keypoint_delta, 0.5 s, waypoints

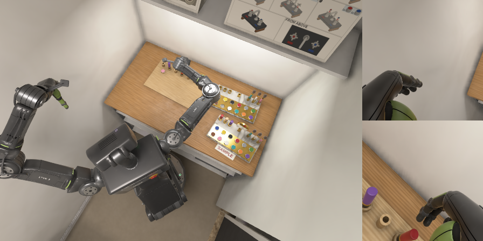R 1 1199 803, 0 100 0, 31 0 95, 35, tips 15 22 124, 23 71 125, 6 72 125, -10 40 66, -21 39 59. L -522 769 377, 0 100 0, 47 0 -88, 96, tips 15 12 123, 21 -106 124, 4 -106 125, -13 -107 122, -28 -104 102. Base. Camera 1304, 0 95 32, 100 0 0

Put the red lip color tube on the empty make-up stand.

R499525499500501501500501501t500499500i500501500m500500500r500501499l500500500 L500500500 B500500500
